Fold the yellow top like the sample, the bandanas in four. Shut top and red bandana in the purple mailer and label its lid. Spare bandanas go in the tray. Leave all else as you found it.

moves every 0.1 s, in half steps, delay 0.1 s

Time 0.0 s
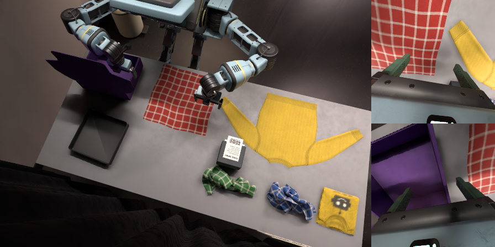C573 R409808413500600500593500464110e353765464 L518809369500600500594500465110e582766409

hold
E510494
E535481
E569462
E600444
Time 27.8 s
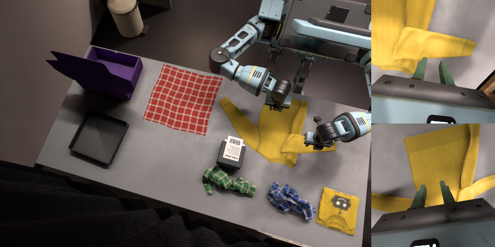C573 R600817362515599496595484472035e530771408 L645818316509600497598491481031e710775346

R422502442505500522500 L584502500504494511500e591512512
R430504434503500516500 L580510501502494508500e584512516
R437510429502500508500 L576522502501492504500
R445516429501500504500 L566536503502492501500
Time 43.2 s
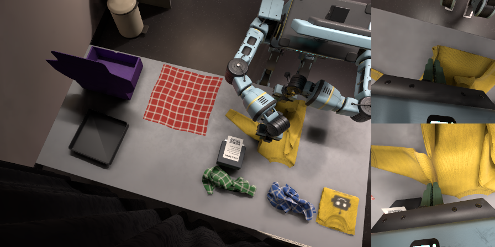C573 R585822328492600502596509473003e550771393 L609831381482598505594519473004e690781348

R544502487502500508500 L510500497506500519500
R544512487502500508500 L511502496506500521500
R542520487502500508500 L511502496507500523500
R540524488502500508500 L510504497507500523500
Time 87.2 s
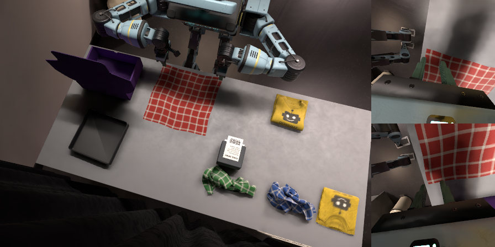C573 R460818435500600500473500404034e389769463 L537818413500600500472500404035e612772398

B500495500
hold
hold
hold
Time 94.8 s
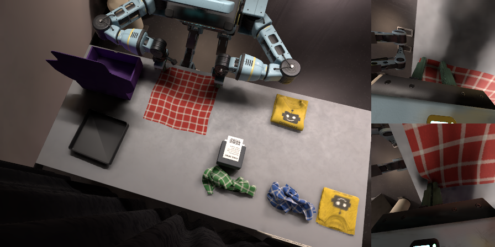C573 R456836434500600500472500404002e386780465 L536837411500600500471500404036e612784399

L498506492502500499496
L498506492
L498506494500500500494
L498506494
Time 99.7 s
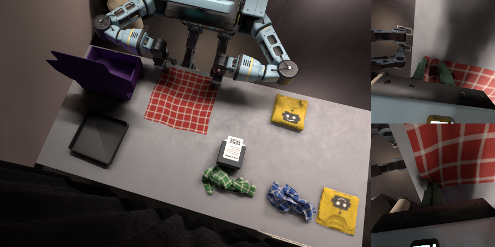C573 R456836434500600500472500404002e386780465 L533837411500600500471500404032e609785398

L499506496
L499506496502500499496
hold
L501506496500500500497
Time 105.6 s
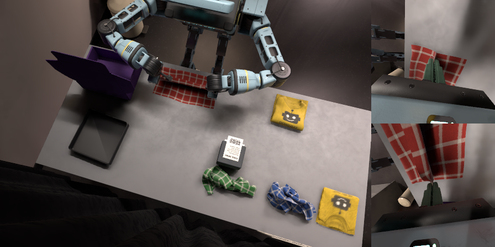C573 R450823414498597524472523407002e395775454 L529825393509596528472529408002e599781394

R491538465508500500500 L491534471510500497500
R493534471506500500500 L492530475508500498500
R493530477504498501500 L494526479506500498500
R495522483502498501500 L495520485504500499500
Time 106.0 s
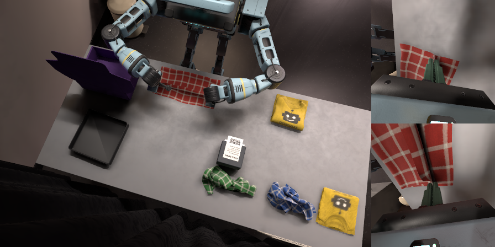C573 R448831407498595530472528408002e399779450 L527832387510593534473536411002e594785393

R497516489502500501500 L497514489502500499500
R498508492 L498506494502500499500
hold
hold
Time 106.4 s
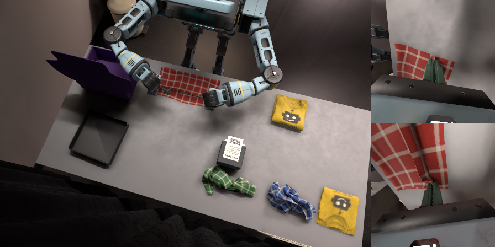C573 R447834405497595531472529409002e401781448 L526834385511592536473538411002e592787393

hold
R500500500498500499504 L500500500496500501504
R500500500496500499507 L499500498492500502507
R499500498491500499500 L499500496489500503500
R499500496489500499506 L499500496487500504505
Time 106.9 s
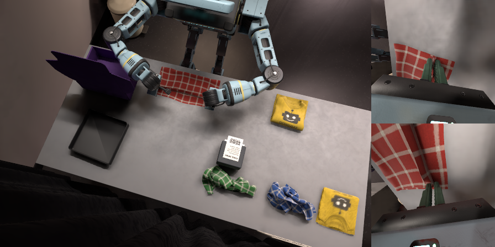C573 R447834405498595530472528408008e400781448 L526834385510594534473535410009e592787393

R499500496485500498500 L499502496483498505500
R498500494483500499500 L498502492479498506500
R498502492481502499500 L497502490479500506500
R498502492482500501500e486492515 L498502488479500506500e518490503
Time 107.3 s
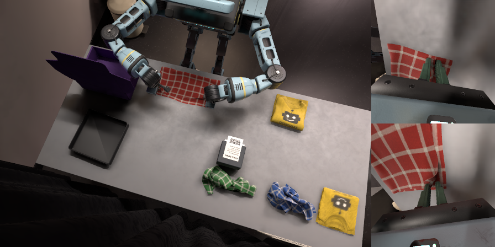C573 R447834404499598519472518406014e397781451 L526835384507597522472523407014e595786393

R495502491482500501500e487490512 L498504486477500507500e516490504
R497502489482500501500 L496504487477500507500
R497502489486500502500 L495502485483500505500
R496502487490500501500 L494502481489500503500
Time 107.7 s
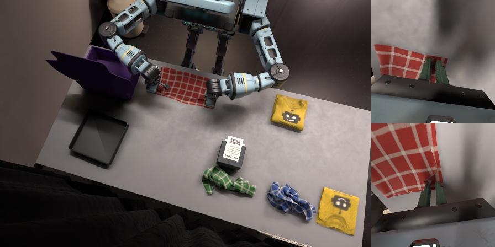C573 R446835402498600506472505404014e394779454 L525835381502600505472505404014e599784394

R495500483 L494502479
R494500481 L493502477498500501500
R494500481 L492500475
R494502479 L494500473
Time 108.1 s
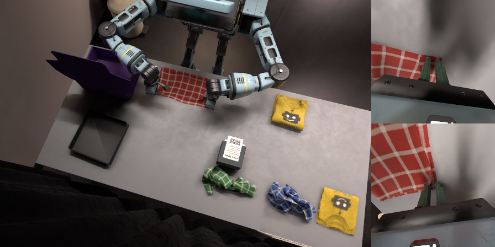C573 R445835398497600501472500404014e394779454 L524836376500600500471500404014e598785394

R494502479 L494500475
R497500482 L494500479
R498500486 L495500485
R497500490 L497500489
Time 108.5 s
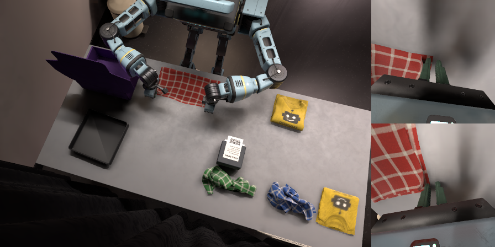C573 R444835394497600501472500404014e396780452 L523836371500600500471500404014e596785393

L498500492
hold
R500500500
hold
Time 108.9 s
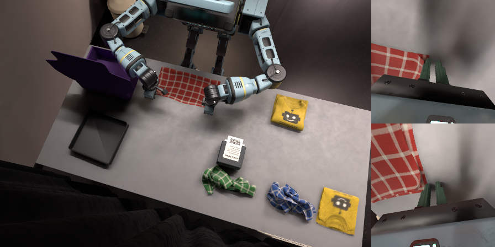C573 R444835393497600501472500404014e396780452 L522836369500600500472500404014e595785393

R500498500500500500505 L500498500500500500505
R505488503499496498500 L500490500500504500500
R510476505498492499506 L500480500501510502507
R517468507497486497500 L500474500501516502500
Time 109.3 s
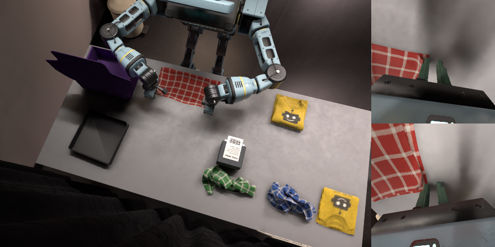C573 R444833393498600501474500404024e396779452 L522834369500600500469500405024e595784393

R526468511499480496500 L500474500500520500500
R539472519499474498500 L500478500500524500500e498482499
R550478527500470500505 L500482500500528500505
R556480533500468500500 L502484501500530500500
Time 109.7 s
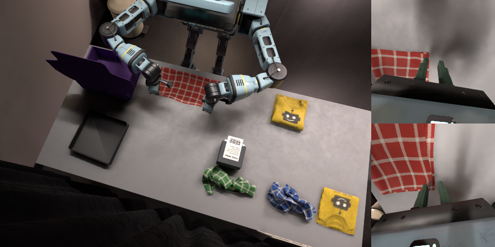C573 R451827396499600499490499401030e397777452 L522829369500600500454500411030e595781393

R559482536502466499503 L501486504500530500503
R564484539502466499500 L501488504500530500500
R567486540500466500500 L501490504500532500503
R569488540500466500500e525484480 L501492504500532500500
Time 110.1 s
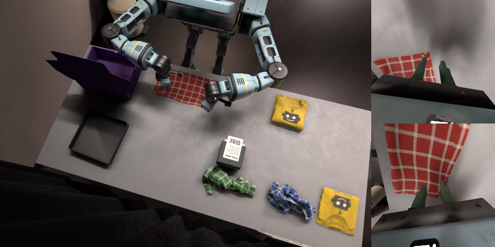C573 R464823404500600499515500401033e400775448 L522826370500600500435500424036e595780393

R570490539500466500505 L502492506500530500500
R570490537502466499500 L502494506500530500500
R569492533502466499503 L502496506500530500505
R568494525499466498500 L502498506500530500500
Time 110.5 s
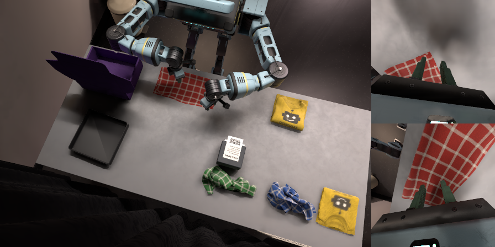C573 R480821412500600500540500408041e408773443 L523825371500600500419500441041e595779393

R567498519499466498500 L502498506500530500500
R565500514500466500500 L502498506500532500500
R562500506500468500500 L500500508500532500500e507494502
R561502502500470500500 L500502508500532500500
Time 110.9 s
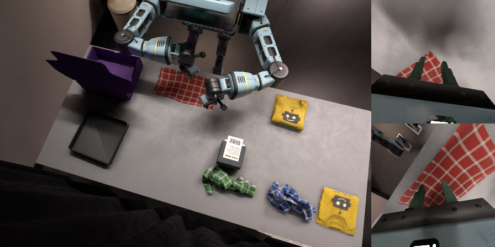C573 R494821416500600499562500421041e418772437 L523824373500600500408500462041e596780393

R561506500500470500500 L500504508501534502500
R563510500500470500500 L499508511501534502500
R564512497499470498500 L499508511500534500500
R565516495499470498500 L497510511500534500500
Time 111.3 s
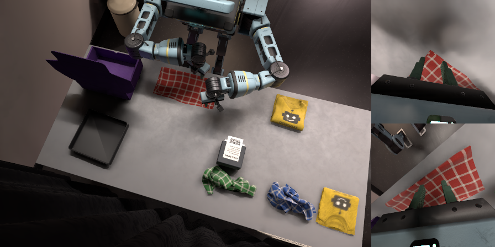C573 R508822416500600500578500437041e431773432 L523825375500600500401500486041e597780393

R565520493500470500500 L497512511500534500500
R564520489500472500500 L497514511500532500500
R563520487500472500500 L497514511500532500500
R555520488499474498500 L497514511500528500500
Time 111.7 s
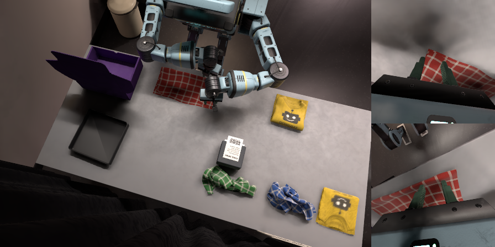C573 R521826414500600500590500456041e444775428 L522828377500600500401500511041e596781393

R545518489499480498500 L499512511500524500500
R533514490500486500500 L500510508500518500500e504498501
R525510492498490501500 L499508504500512500500
R513506496498494499500
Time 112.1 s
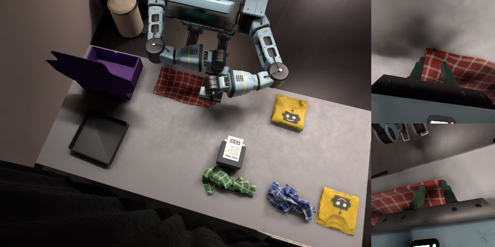C573 R530830412500600500595500469041e454777427 L522831379500600500404500527041e597782393

hold
R498500499500500500500
hold
hold
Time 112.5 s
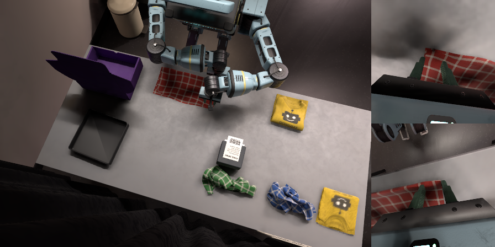C573 R531830412500600500596500471041e456778427 L522831379500600500404500528041e597782393

R497506497 L497506497
R492514494 L492514494
R489518493502500501500 L489518491
R490516495 L491516490498502501500
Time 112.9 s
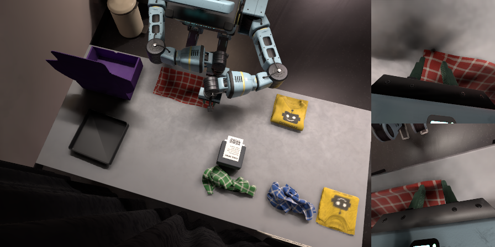C573 R530832411500600500596500471041e455779427 L521833378500600500404500528041e596783393

R495510497 L494510495
L498504501501500502500
R500500500 L500500500
hold
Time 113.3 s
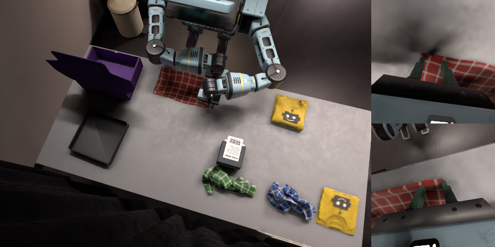C573 R529834410500600501596500471041e454780427 L520834377500600500404499529041e595784393

L500502500
R500506500 L500506500
R500512500 L500512500
R500516500 L500516500
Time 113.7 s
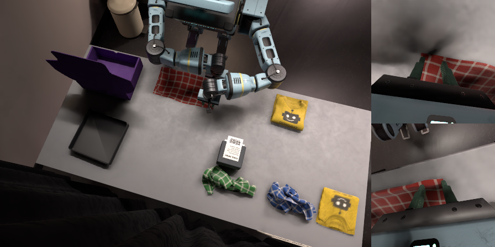C573 R529835410500600501596500471041e454780427 L520835377499600500404499529041e595784393

R500514500 L500516500
R500512500 L500514500
R500512500500498500500
R500510500 L502510499
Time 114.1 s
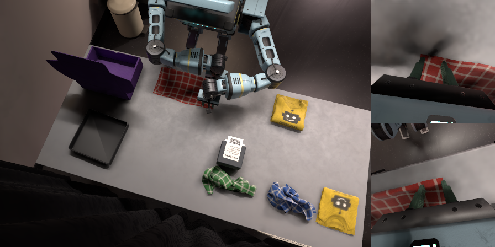C573 R529836410500600500596500471041e454781427 L520836377500600499404500529041e595785393

R500508500
L500508500
R500506500
hold
R498506501500500500496 L500508500500500500496
R496506501 L498508501
R494506502501500502496 L496508501500500500496
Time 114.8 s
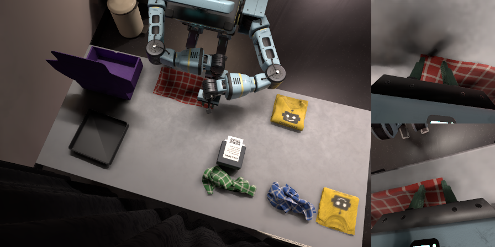C573 R529836410500600500596500472037e454781427 L520836377500600499404500529037e595785393

R494508502 L494506502
R494508500502500499496 L494508502502500501496
R494506500 L494508502
R492506500501500502496 L494508502500500500496
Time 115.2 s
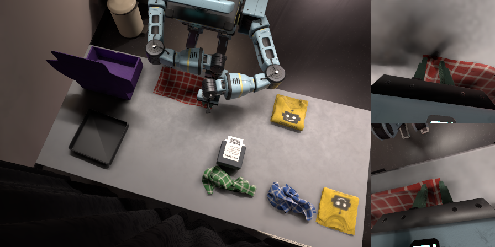C573 R529836410500600500596500472029e453781427 L519836377500600500404500529030e594785393

R492508502 L494508502500500500500
R494508502500500500496 L497506503502500499496
R494506502 L497508503
R494506500501500502496 L494508502500500500496
